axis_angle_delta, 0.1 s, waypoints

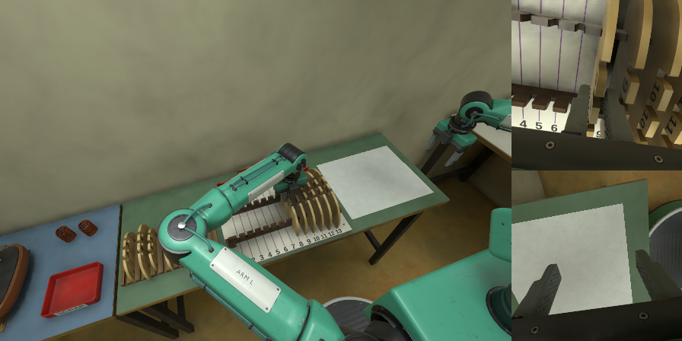R 493 -411 980, 0 0 -100, -100 1 0, 82. L 550 165 917, -1 0 -100, -1 -100 0, 16. Base. Camera 106 392 1646, 63 -17 -76, -31 -95 -5

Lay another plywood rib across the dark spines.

right position: 0.0 0.1 0.0
left position: 0.0 0.0 3.4; rotation: -0.25 -0.88 0.40 0.6
base: 0.0 0.0 0.0
